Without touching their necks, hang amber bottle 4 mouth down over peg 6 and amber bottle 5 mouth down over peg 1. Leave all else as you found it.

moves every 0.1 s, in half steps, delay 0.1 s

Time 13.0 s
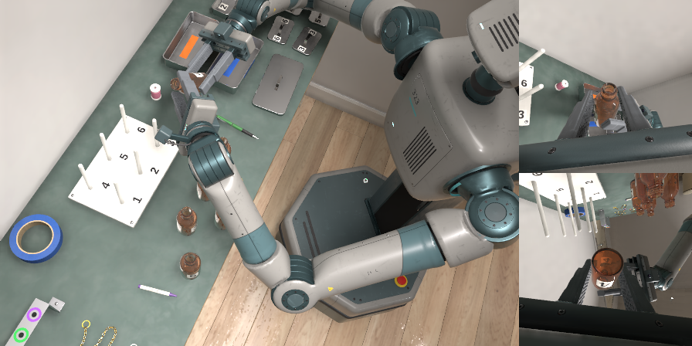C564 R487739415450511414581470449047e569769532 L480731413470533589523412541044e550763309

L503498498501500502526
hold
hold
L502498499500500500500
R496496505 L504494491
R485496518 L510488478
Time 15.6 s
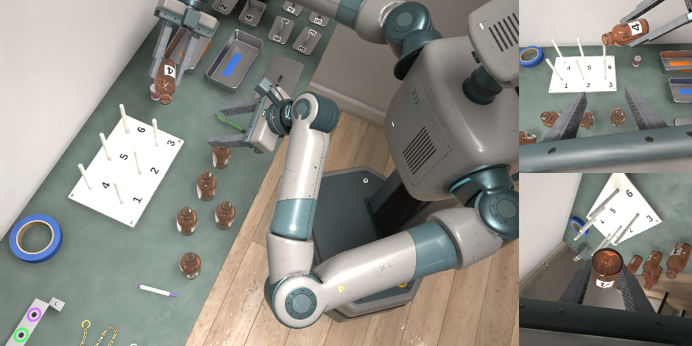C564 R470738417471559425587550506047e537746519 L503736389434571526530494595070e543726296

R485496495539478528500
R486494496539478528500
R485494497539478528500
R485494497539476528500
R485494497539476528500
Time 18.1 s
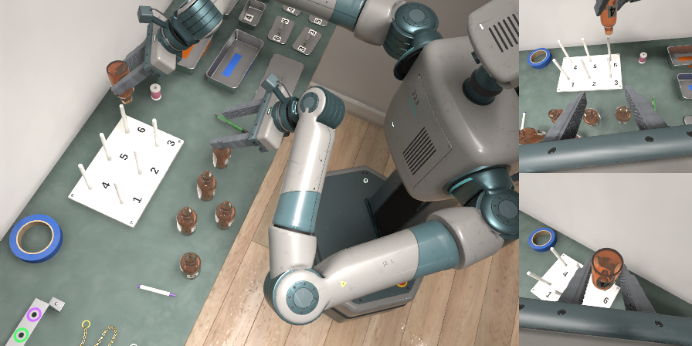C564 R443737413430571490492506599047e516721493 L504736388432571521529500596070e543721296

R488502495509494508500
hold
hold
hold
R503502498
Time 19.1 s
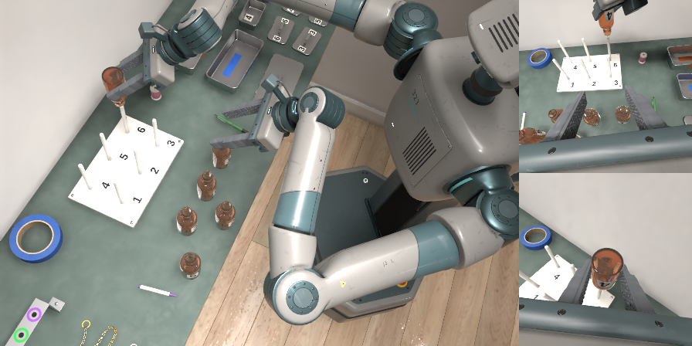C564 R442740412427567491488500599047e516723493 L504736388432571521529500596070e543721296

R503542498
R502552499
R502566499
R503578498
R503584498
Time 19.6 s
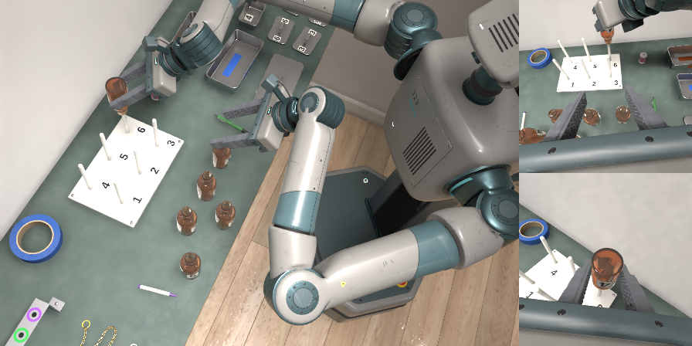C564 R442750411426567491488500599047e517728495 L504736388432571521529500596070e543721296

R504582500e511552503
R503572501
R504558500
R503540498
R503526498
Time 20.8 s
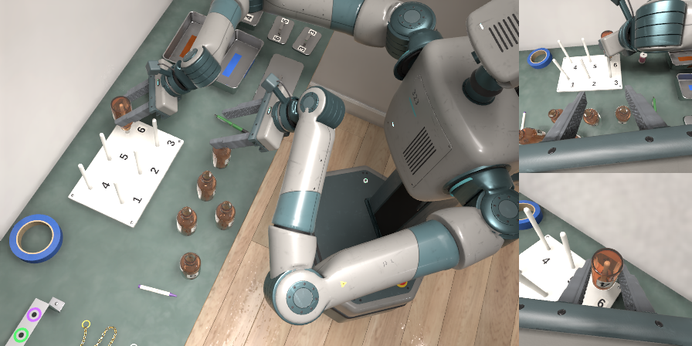C564 R442768412426567491488500599047e520738496 L504736388432571521529500596070e543721296

hold
hold
R503498498
hold
hold
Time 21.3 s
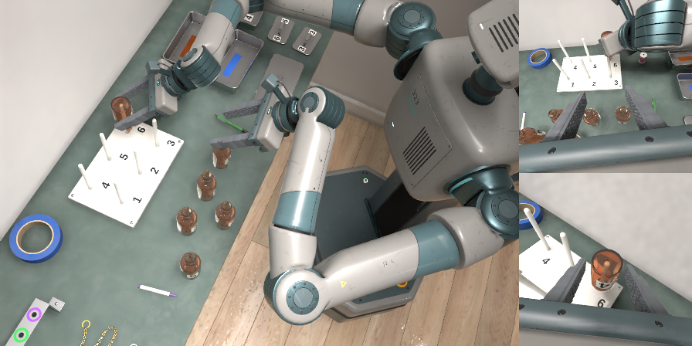C564 R442768412426567491488500599070e520738496 L504736388432571521529500596070e543721296

hold
R509484500 L503504485500498500500e508490477
R519468501 L502512467499496498500e516480459
R538436502 L500522436501492497500e529490433
R556412501498498501500 L498530407500488496500
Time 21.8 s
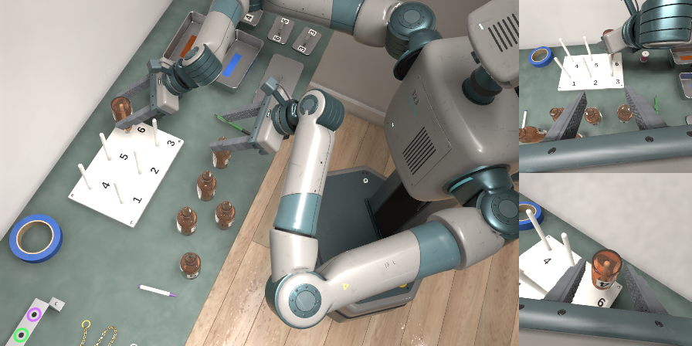C564 R444764412426567491488500599070e519737497 L504738384433571519528500596070e545719292

R575400494494496497500 L498540386499486494500
R590404484487494489500 L498544375499484494500
R602416470478492482500 L497546373499484494500
R613432456473490476500 L499546372499482494500
R617444447468488472500 L498546370499482494500
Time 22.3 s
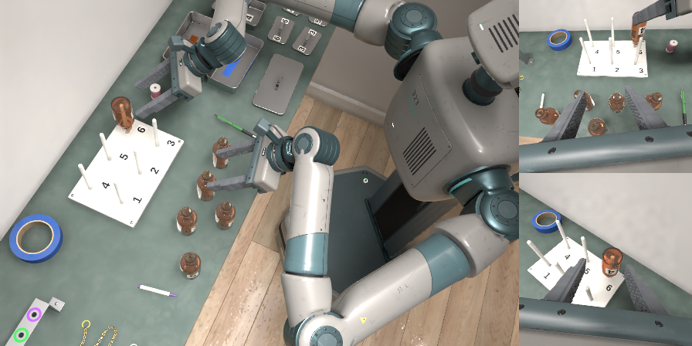C564 R458749409430570484485508599070e519730499 L503745364434574513519500598070e552724277

R620452444464486470500 L499546372499484494500e576528411
R619454442464486470500 L498546370499484494500e579524416
R619456442463484471500 L499546372499484494500e583524416
R618456440463484471500 L497544373499484494500e583522423
R613458443464486470500 L497544377499484494500
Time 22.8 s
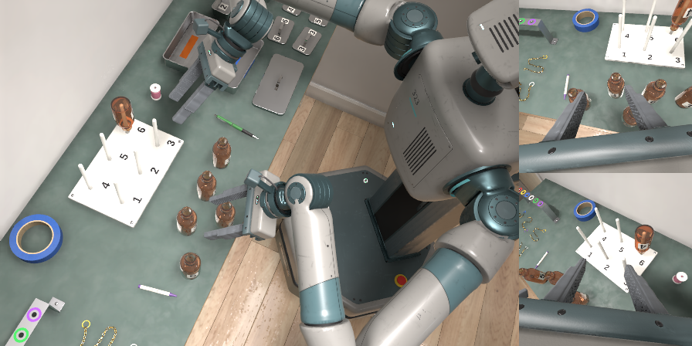C564 R481740399446575461480533592070e520727500 L502755339436576506508499600070e567729260

R595464453470488476500 L498534400499486494500
R573472463477490481500 L500526424
R545482479 L500514456499494498500
hold
L501502493
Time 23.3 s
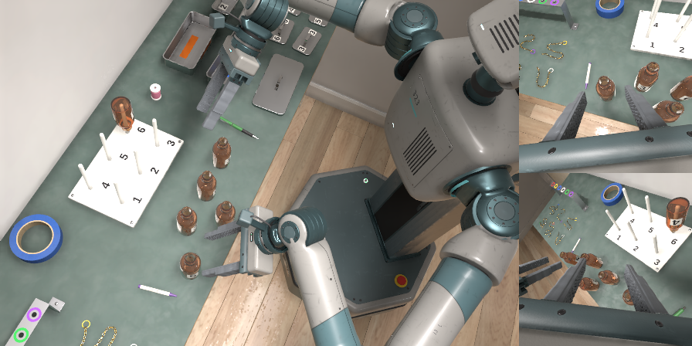C564 R496734391459573446480551584070e520728500 L501761322438578501501500600070e579732250

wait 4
L503498501
hold
hold
L497512502
L488530502
L473560501
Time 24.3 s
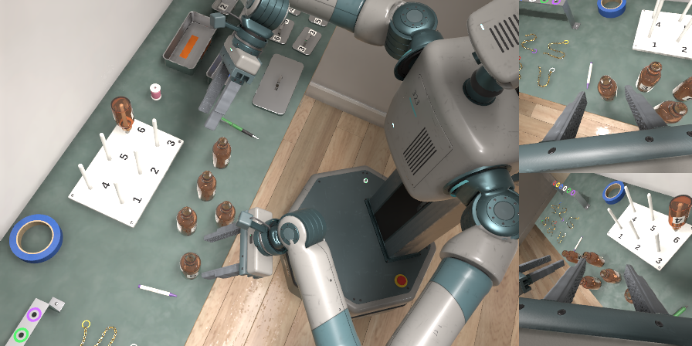C564 R496734391460573445480551583070e520728500 L501762322438578500501500600070e580733249

L462582501
L457592501
L460590502e499546514
L466578501500500500500e497540515
R503498501 L472562500e498532513
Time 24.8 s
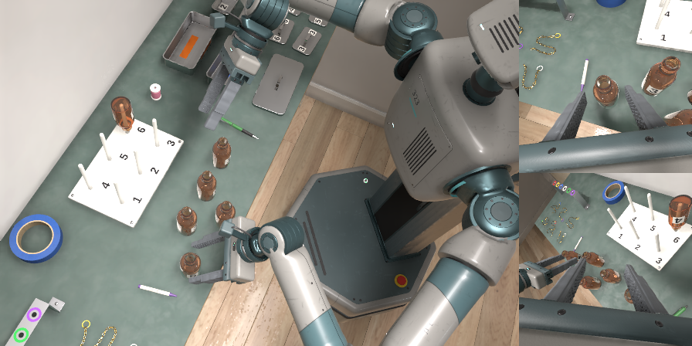C564 R496734391460573445480551584070e520728500 L493777322438579500500500600070e580741252

L481544499e499526510
L488528500e499518507
L496516500e498510505
L498506501
hold
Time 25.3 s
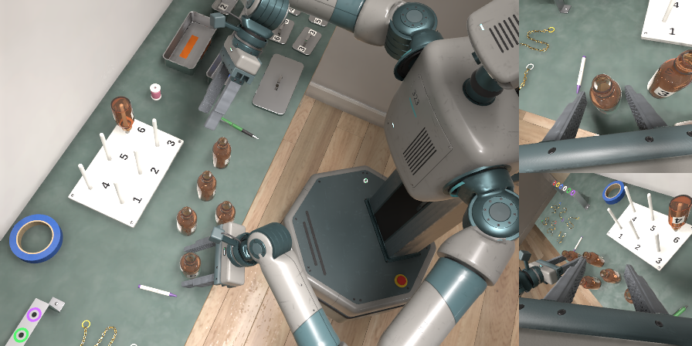C564 R496734391460573445480551583070e520728500 L490785322438579500500500600070e579746253

hold
hold
L503498501500500500465
hold
hold
hold
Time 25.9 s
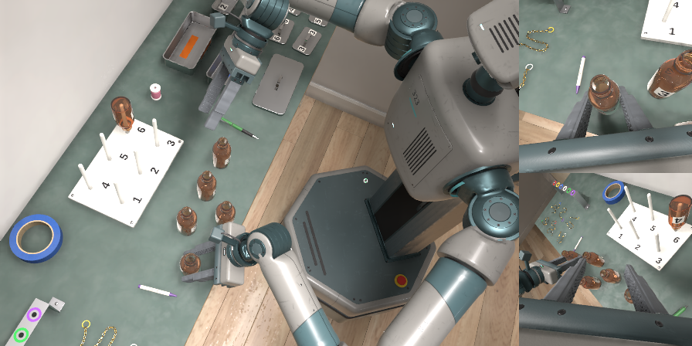C564 R496734391460573445480551583070e520728500 L490785322438579500500500600047e579746253

R504498500498502497500 L502494499
R508498498496506493500 L502488499
R514498497492512486500 L500470500
R521498493489518476500 L500450500
R528496489485524469500 L502426503
R532496487482528464500 L506404506504500500500
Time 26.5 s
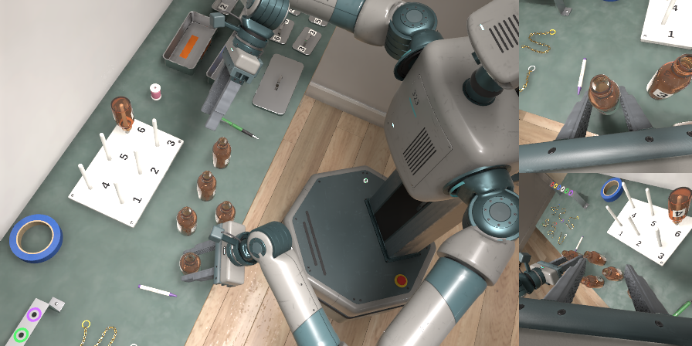C564 R498734391462574445488555583070e519728499 L489782322438579500500500600047e579744253

R533496488481530462500 L511388512512500498500
R533496488481530462500 L520380523525502495500e496446489
R533496488482532460500 L529384534535502494500e506454483
R532496487482532460500 L535398542544502493500
R532496487482532460500 L539414545551504492500
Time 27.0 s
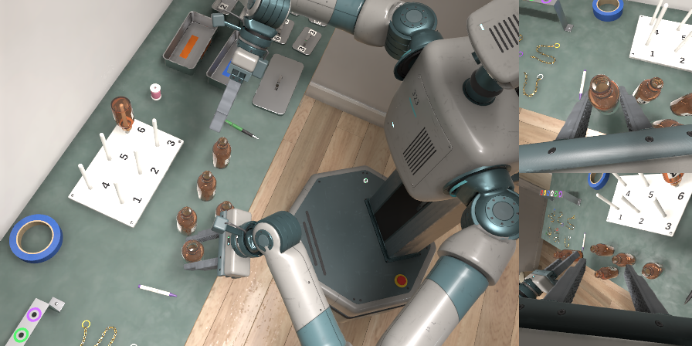C564 R504733388470576442522564573070e518729496 L492760326440579511501487599047e578734251

R530496488481530462500 L539426545551504492500
R530494488481530462500 L539436545552504491500
R530494488480530461500 L539442545552504491500
R528494489480532461500 L538448543552504491500
R528496489480532461500 L538450543551504492500
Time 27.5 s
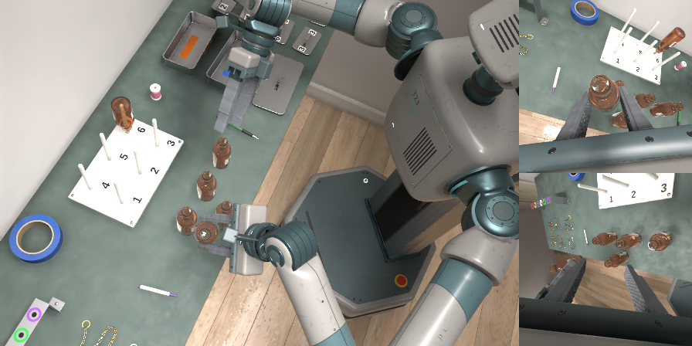C564 R509733386476575439550564559070e518731495 L499748334445575536501458591047e582734248

R527494487480532461500 L538452543551504492500
R527494487482530460500 L538452543551504492500
R527494487482530460500 L538454543552504491500
R528494489483530461500 L537454541552504491500
R528494489481532462500 L536456539552504491500
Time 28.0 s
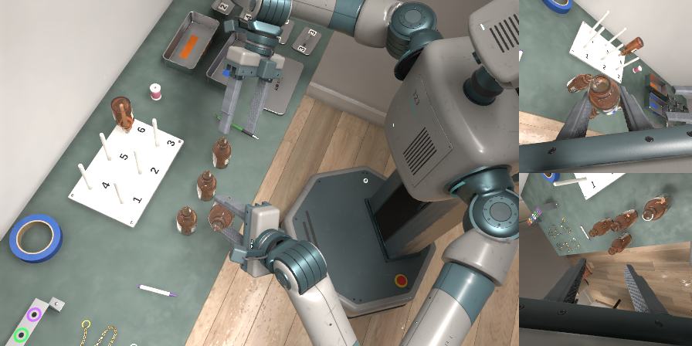C564 R514732383483573434576553538070e518734495 L506739342450562561500430571047e588740245

R528494489481532462500 L536456539551504492500
R528494489480532461500 L537458541551504492500
R527494487480530461500 L537456541551504492500
R527494487480530461500 L539456540552504491500
R529494486480530461500 L538456538551504492500
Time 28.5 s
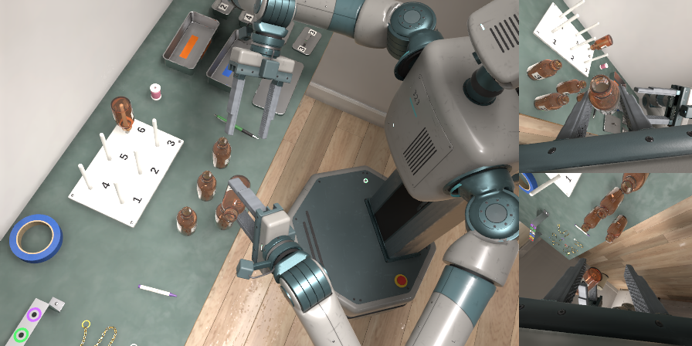C564 R519731381486568428593534514070e519738495 L513731349455540580497410544047e594749245

R529492486481530462500 L535460533546504492500
R529492486481532462500 L529468527535502494500
R530492488481530462500 L520476519525502495500
R528492489483530461500
R526494490483526466500
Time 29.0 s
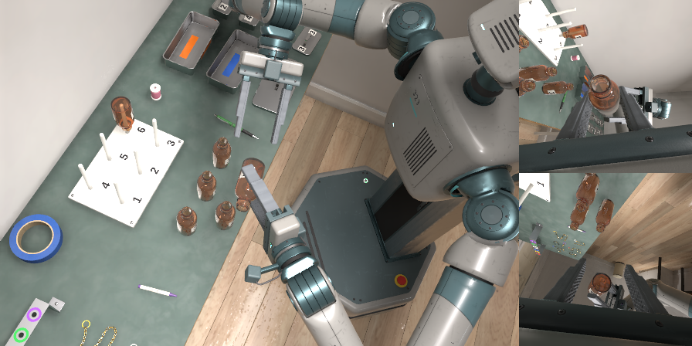C564 R524730378487561422599506489070e520743495 L519724356459518589492402516047e599758246

R522494490486522471500 L504496502
R517496493489514481500
R510496497494508490500
hold
hold
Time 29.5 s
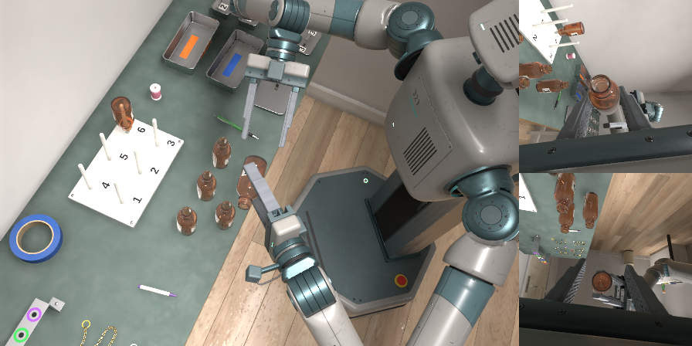C564 R527729376487557419597489477070e521745494 L519724356459516590492401514047e599759246

hold
hold
R498496485
R495494466
R488490438
R482488420
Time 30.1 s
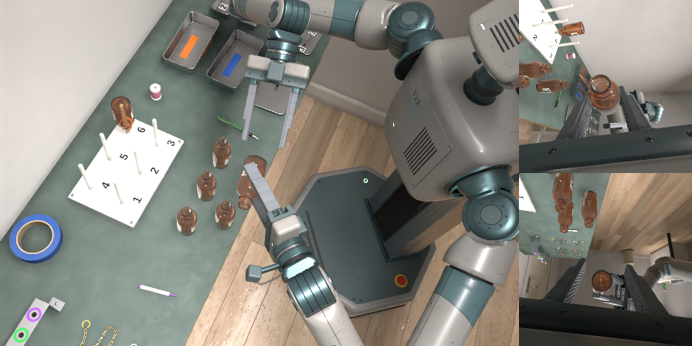C564 R527729373488556418597489477070e518745490 L519724356459516590492401514047e599759246

R481488414501498502500
R483488418
R485488428
R489490440500500500500
R490492455
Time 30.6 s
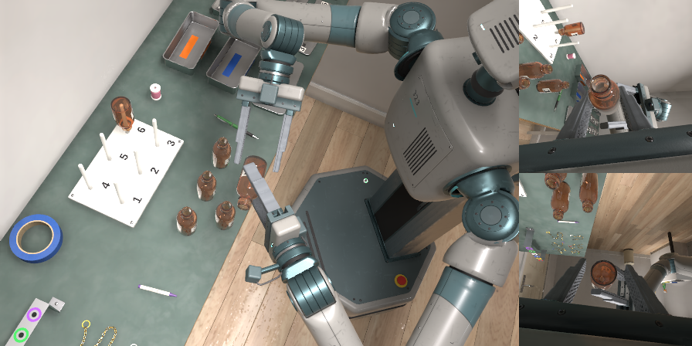C564 R523727359488557419597489478070e513743476 L519724356459516590492401514047e599759246

R494494469
R497496483
hold
hold
hold
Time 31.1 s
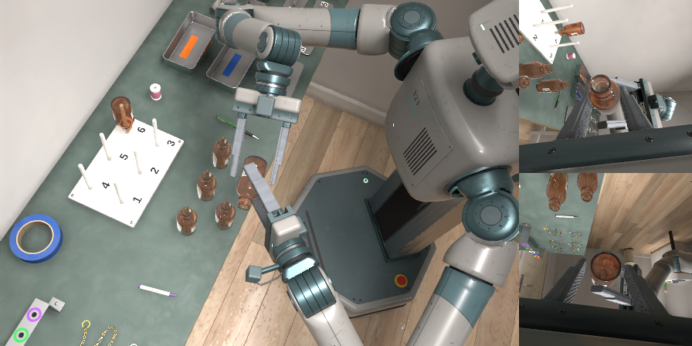C564 R522726352488557419597489478070e512742469 L519724356459516590492401514047e599759246

hold
R503498501500500500465
hold
hold
hold
hold
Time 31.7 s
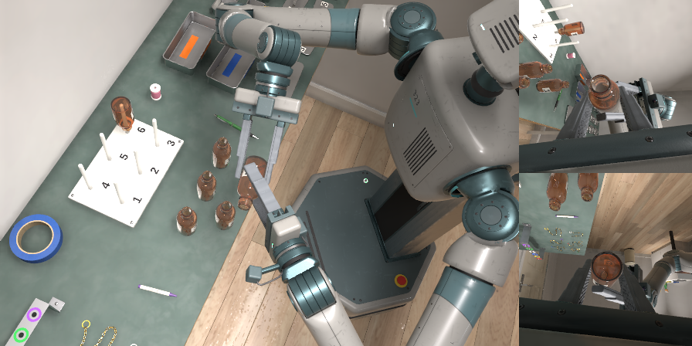C564 R522726352488557419597489478047e512742469 L520724356459516590492401514047e599759246

hold
hold
hold
L499498503500498500523
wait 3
R492498507 L506498494
R480498514 L512496481
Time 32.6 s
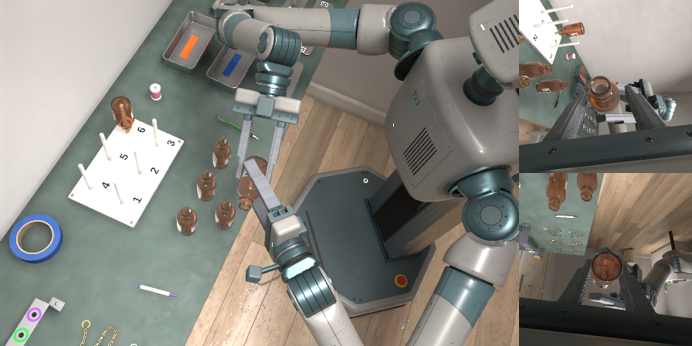C564 R522726352488557419597489478047e512742469 L519724356459516590492401514070e599759246

R461498520501494506500 L519492461497500502500
R443500525507484517500 L527488439489500504500
R435500523512476525500 L525488431480502509500
R436502518516472532500 L517492440467502512500
R444504511518470536500 L504496459461504516500
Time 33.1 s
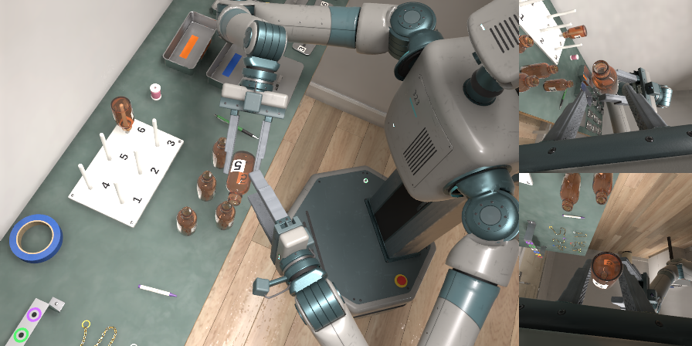C564 R514727355490559420599496484047e512742473 L522723348458520589493402518070e606755242

R449504508519470538500 L496500472454502517500
R454504508520470539500 L491502480453502518500
R458504508520470539500 L488502484453502518500
R462502506520470539500 L487504485453502518500
R464504505522470538500 L488502486453502518500
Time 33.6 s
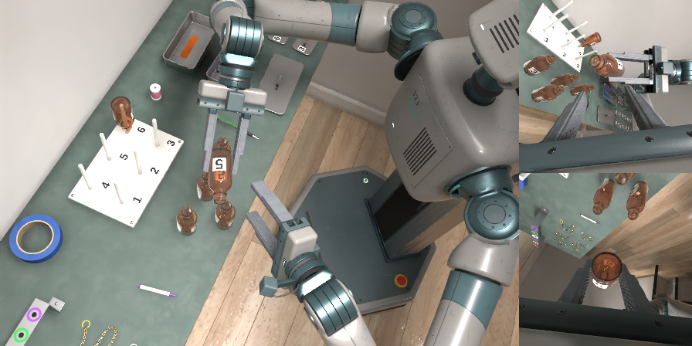C564 R504728357490566426598521505047e511736473 L522723341456539581504411545070e603745239

R464502505522470538500 L488504486453502518500
R465504506523470537500 L488502486453502518500
R466502505523470537500 L488502486453502518500
R465502506523472537500 L487500485453502518500
R464502505523472537500 L487500485453502518500
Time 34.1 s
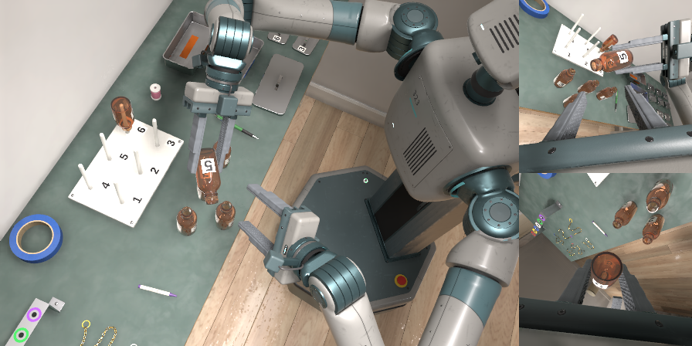C564 R497729357487574434586542529047e509729470 L519724338452557566515430570070e595735240

R465502506523472537500 L487500485453502518500
R465502506523472537500 L485498486453502518500
R466502505525472536500 L485498486453502518500
R465502506525472536500 L485496486453500518500
R464502505527472535500 L486496483453500518500
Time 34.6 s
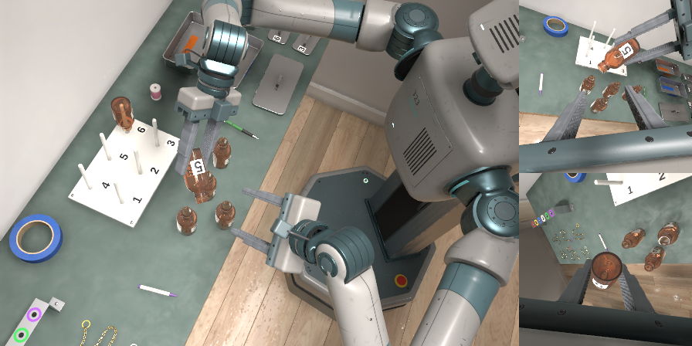C564 R489730358479580443566554552047e508722467 L516724335445569547523458588070e588726243

R464500505527472535500 L486496483453502518500
R462500506527472535500 L486496483454502517500
R463500507527472535500 L487496485459502517500
R462500506529472534500 L489496488467500512500
R464500505529472534500 L493496492477500508500
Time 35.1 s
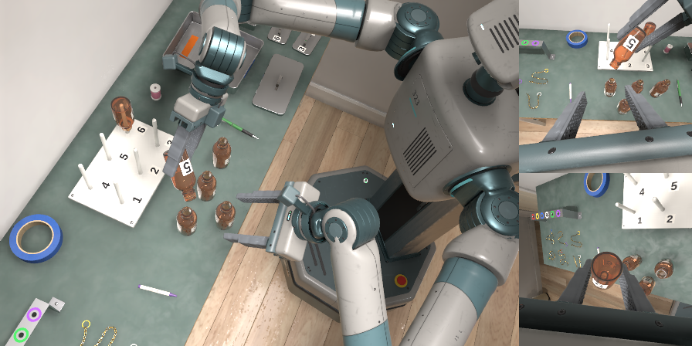C564 R482731359470583453541556572047e508716464 L513724332437573526527489596070e581718246

R464498505529472534500
R462500506530472533500
R457498506530472533500
R455502505530472533500
R453502506529470532500
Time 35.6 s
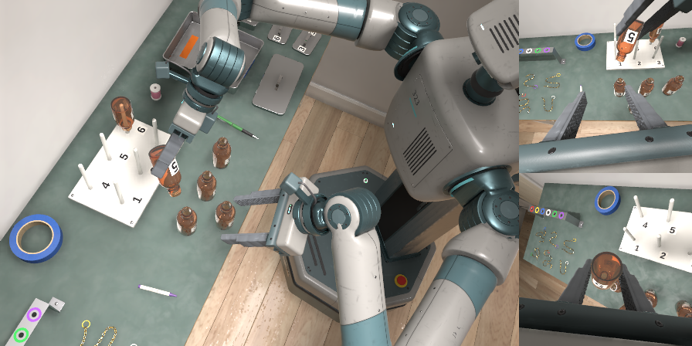C564 R474731359459583463514546588047e507710461 L512724330434573519527500596070e579716248

R450502505529470532500
R446504506531470531500
R440506504531470531500
R434508505531470531500
R426512507530470529500
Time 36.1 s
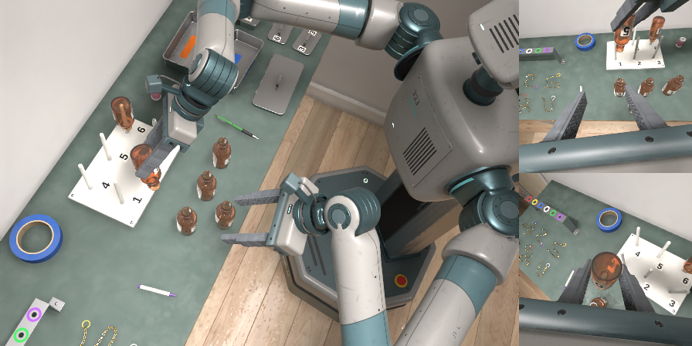C564 R464733360448581471487526596047e507706459 L512724330434573519527500596070e579716248

R419516507530470529500
R422518508526472526500
R434516505521476520500
R453510506515484514500
hold
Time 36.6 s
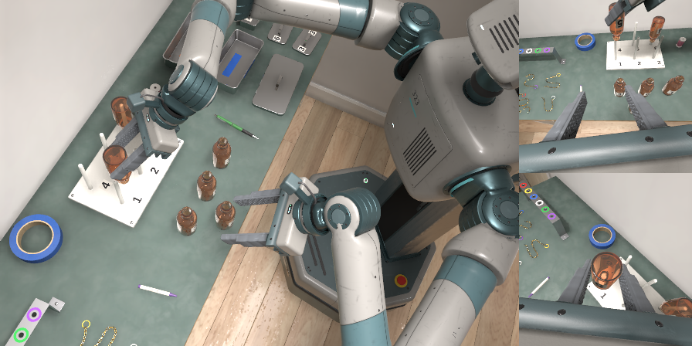C564 R449736361440576475466504594047e507705458 L511724330434573519527500596070e579716248

hold
hold
hold
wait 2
R503502501498500501500
R503508501
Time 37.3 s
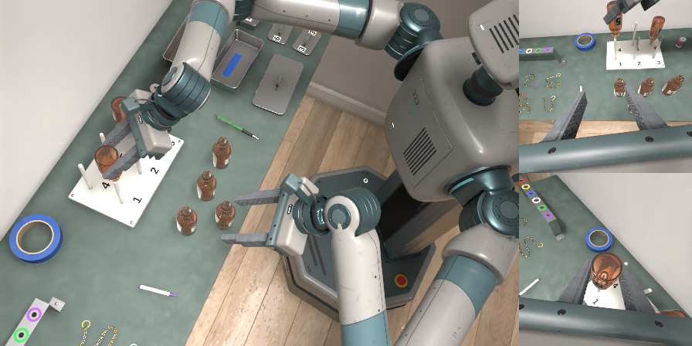C564 R445737361438575476462499593047e507705458 L512724330434573519527500596070e579716248

R503518501
R503526501498500501500
R503532501
R501536502498500501500
R501542502
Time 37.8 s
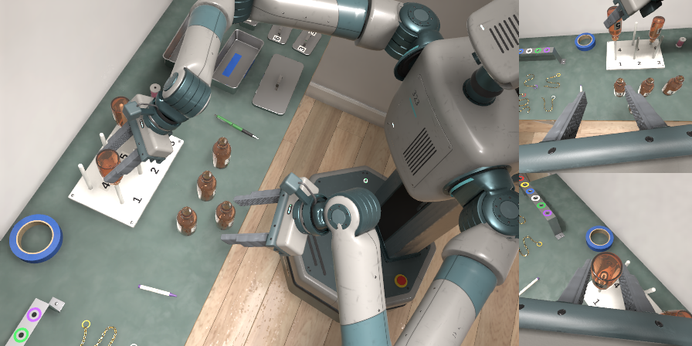C564 R445741361438574475462500593047e507708459 L512724330434573519527500596070e579716248

R501552502
R503566501e498548501
R503576501e500556504 Le502496496
R503580501
R503578501
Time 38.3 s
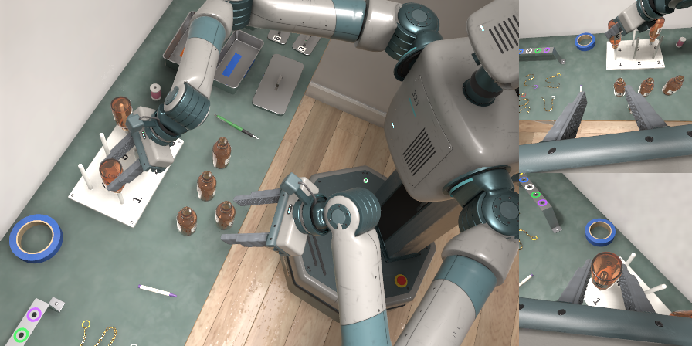C564 R445753361438574475462500593047e507715460 L512724330434573519527500596070e579716248

R504570502
R504558502
R502542503
R501524502
R501512502
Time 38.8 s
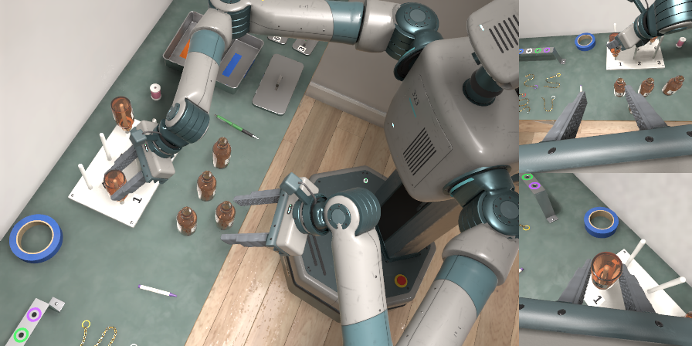C564 R445766361438574475462500593047e507723460 L512724330434573519527500596070e580715247

hold
hold
hold
hold
R503496501500500500523
hold
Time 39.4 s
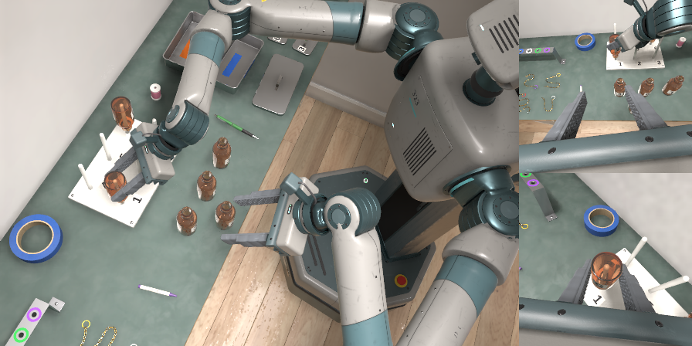C564 R445767361438574475462500593047e507724460 L512724330434573519527500596070e580715247

hold
hold
R506492503
R514480508
R528454514
R547426522
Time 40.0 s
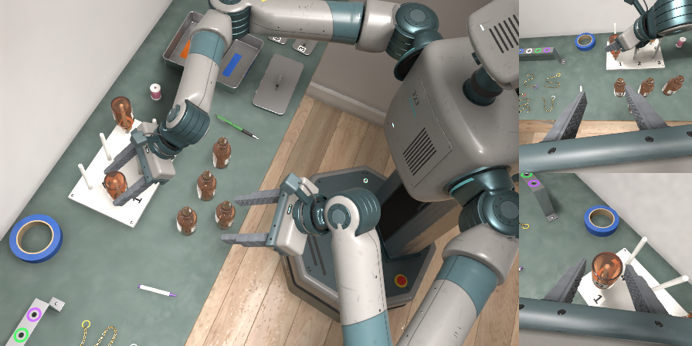C564 R446766361438574475462500593070e507723461 L511724330434573519527500596070e580715247

R562402524
R572388530
R575384531
R575382531
R567394529
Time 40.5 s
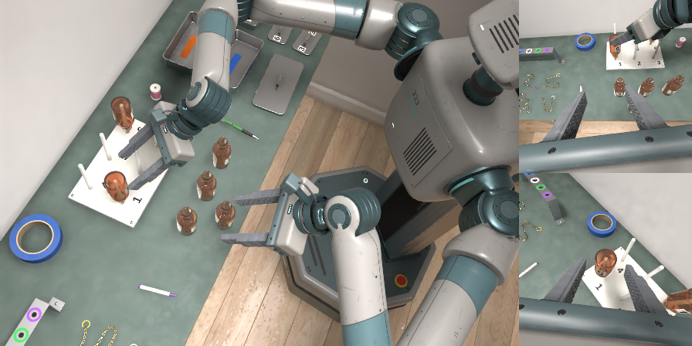C564 R457749365437574474462500593070e508714466 L512724330434573519527500596070e580715247

R554414522
R538442518
R522468510
hold
hold
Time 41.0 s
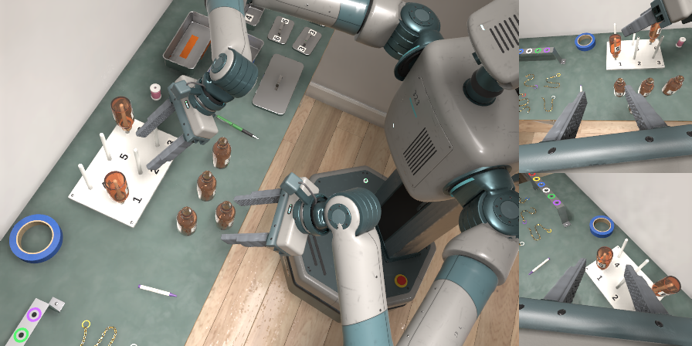C564 R466734369437574474462500593070e509704469 L512724330434573519527500596070e580715247

hold
hold
hold
hold
hold
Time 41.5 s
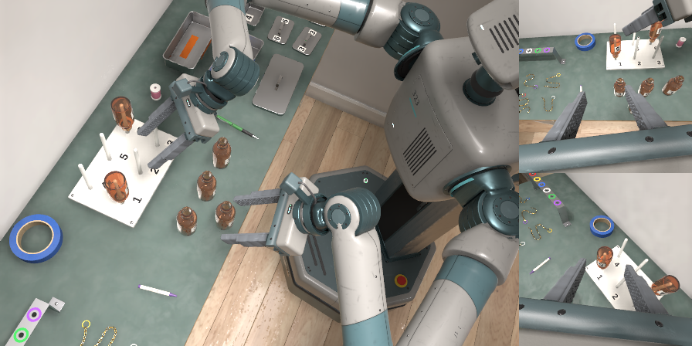C564 R467733369438574475462500593070e509704469 L512724330434573519527500596070e580715247

hold
hold
hold
